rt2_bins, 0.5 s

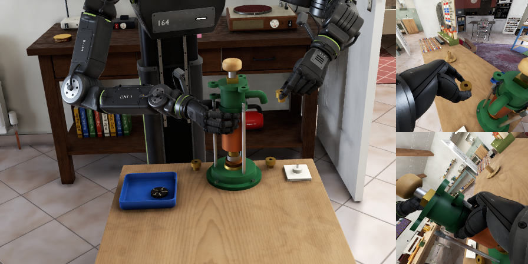R 545 3 183, 32 95 4, 94 -32 -11, 49, tips 4 10 105, 16 71 107, 2 72 105, -11 74 102, -23 76 91. L 635 88 247, -30 -54 -79, -87 49 0, 12, tips 13 -22 105, 13 -55 106, 5 -38 53, -8 -36 48, -18 -35 43. Base. Camera 1574 -374 649, -87 24 -43, 29 96 -4

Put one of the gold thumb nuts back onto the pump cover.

0 128 128 113 128 128 128 147 128 128 128 128 128 128 128 128 128 128 128 128 128 128 128 128 128 128 128 128 128 255 127 130 128 128 128 128 128 128 128 128 129 128 128 129 128 128 128 128
